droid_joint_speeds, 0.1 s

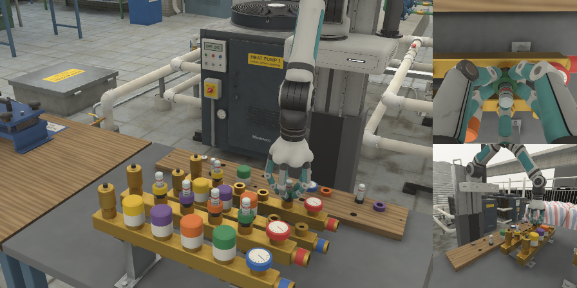R joints -10 53 90 0 38 -27, 635 103 118, 0 0 -100, 81 59 0, 27, tips 0 -21 146, 20 -6 146, 13 18 146, -12 18 146, -20 -7 146. Torso joints 868. Base. Camera 1520 390 712, -78 -43 -45, -49 87 0

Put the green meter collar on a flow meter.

[0.00, 0.03, -0.01, 0.00, -0.02, 0.00, 0.92, 0.000, 0.000, 0.000, 0.000, 0.000, 0.000, 0.000, 0.000, 0.000, 0.000, 0.000, 0.000, 0.000, 0.000, 0.000, 0.000, 0.000, 0.000, 0.00]
